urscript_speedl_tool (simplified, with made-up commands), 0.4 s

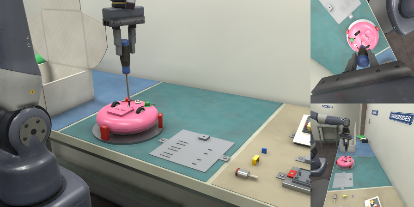R -96 217 993, -2 100 -2, -82 -3 -58, 33. Base. Camera 464, -2 36 93, 100 5 0

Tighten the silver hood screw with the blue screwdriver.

speedl(in_tool([-0.001, 0.002, -0.033, 0.03, -0.03, -1.05]), a=5)
rq_move(200)
set_base([0.000, 0.000, 0.000])
